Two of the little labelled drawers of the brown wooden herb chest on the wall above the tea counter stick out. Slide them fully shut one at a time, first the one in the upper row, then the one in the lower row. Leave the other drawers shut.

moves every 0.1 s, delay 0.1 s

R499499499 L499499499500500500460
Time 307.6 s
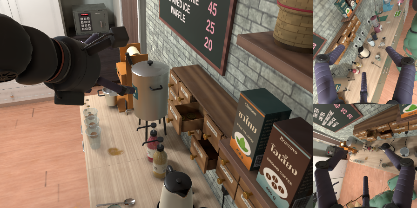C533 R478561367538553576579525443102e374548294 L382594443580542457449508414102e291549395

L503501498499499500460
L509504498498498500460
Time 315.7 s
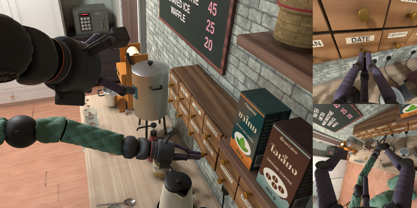C533 R478561367538553576578525443102e374548293 L537670423599514499507451413005e398628403

L502497500
L502497500
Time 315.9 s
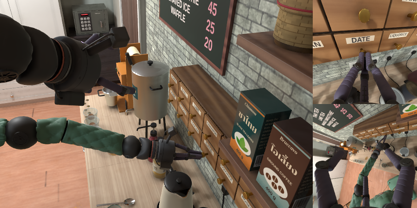C533 R478561367538553576578525443102e374548293 L537670424599514500507451413005e398629403

L503497500
hold
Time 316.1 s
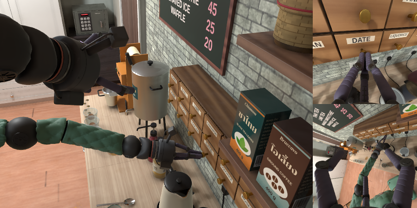C533 R478561367538553576579525443102e374548293 L537669424599514500507451413005e398629403

hold
hold
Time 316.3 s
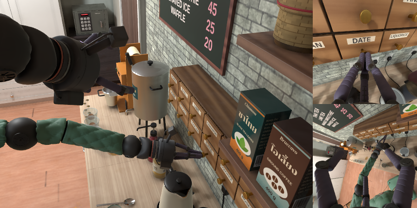C533 R478561367538553576579525443102e374548294 L537669424599514500507451413005e398630403

L495498497500500500525
L486498495500500500540
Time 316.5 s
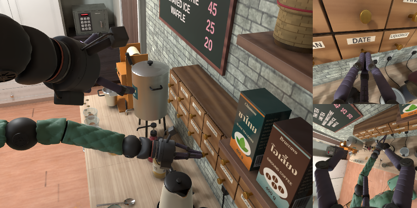C533 R478561367538553576578525443102e374548294 L537669424599514500507451413005e398630403

L472497493500500500540e485467506
L457495492500500499540e478456509
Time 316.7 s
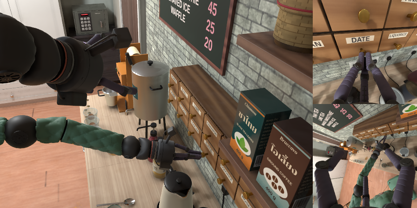C533 R479562367537554576578525443102e374548294 L536670423599514500507451413006e398628403

L446492493500500499540
L442492494500500500540
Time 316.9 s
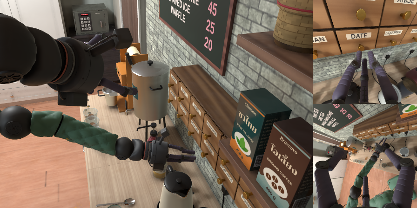C533 R479562367537554576578525443102e374548293 L529669422599514500507450413028e394620404

L446494495500501500540
L453495495500501500540
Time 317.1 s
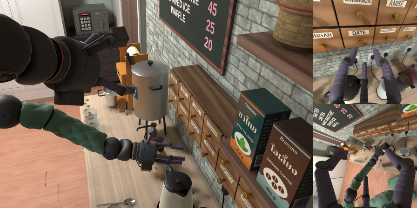C533 R478561367537553576579525443102e374549293 L519668420599514500507451413046e389611406

L465497496500501500540
L475497497500500500540
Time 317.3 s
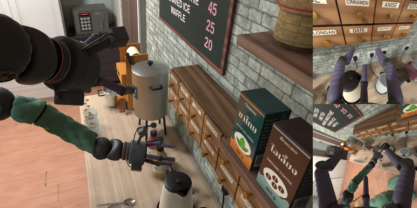C533 R478561367537553576579525443102e374548293 L511667420599514500506451413067e384606407

L485497498500500500525
hold
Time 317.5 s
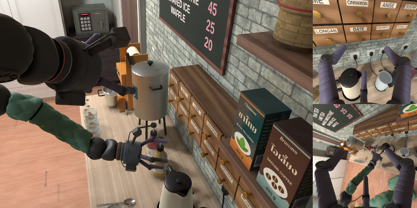C533 R478561367537554576578525443102e374548293 L507667419599514500507451413101e381603408

hold
hold
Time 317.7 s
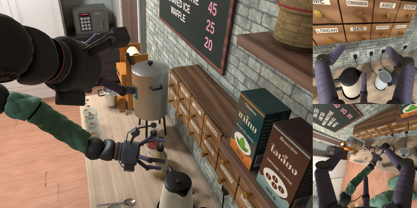C533 R478561367538553576578525443102e374548293 L506667419599514500507451413102e380602408

hold
L498498499
hold
L497496498
hold
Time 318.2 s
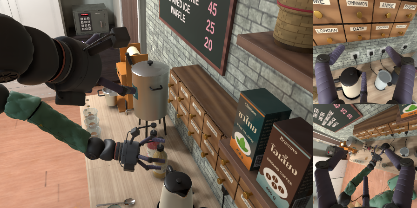C533 R478561367538554576578525443102e374548293 L506667419599514500507451413102e380602408

L497496499
hold
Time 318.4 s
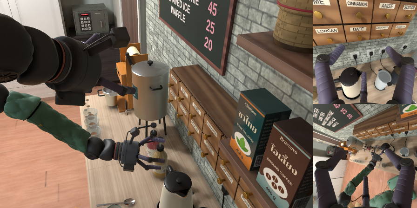C533 R478561367538554576578525443102e374548293 L506667419599514500507451413102e380601408

hold
hold
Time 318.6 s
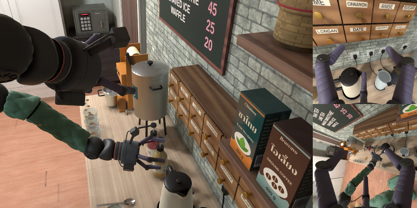C533 R478561367538553576578525443102e374548293 L506666419599514500507451413102e380601408

L498499499
hold
